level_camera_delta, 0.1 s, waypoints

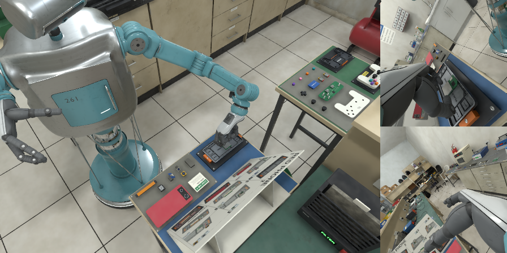R -344 502 349, 97 23 -9, -13 19 -97, 96, tips 15 -12 123, 21 106 124, 4 106 125. L 130 896 569, 16 96 -23, 79 2 61, 21, tips 17 -22 106, 17 -72 108, 6 -44 74. Base. Camera 930, -2 81 59, 100 2 0

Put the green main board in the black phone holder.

R500500500 L494506495487499489501t500500500i500500500m500500500 B500500500
